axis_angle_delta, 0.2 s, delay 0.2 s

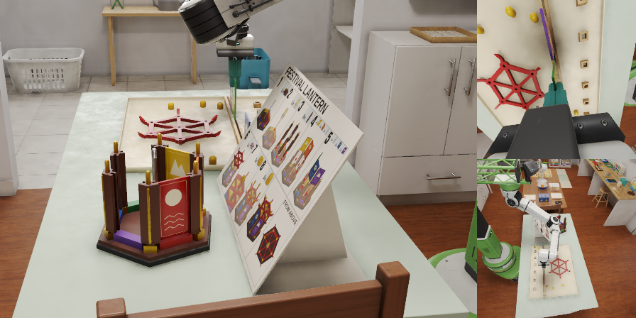R 536 -424 127, -1 0 -100, -100 5 1, 3. Base. Camera 768 1096 557, -15 -91 -39, -99 15 2

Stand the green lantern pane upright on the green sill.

position: 3.7 7.3 3.7; rotation: -0.01 -0.03 -1.00 10.2; gripper: 0.0
base: 0.0 0.0 0.0
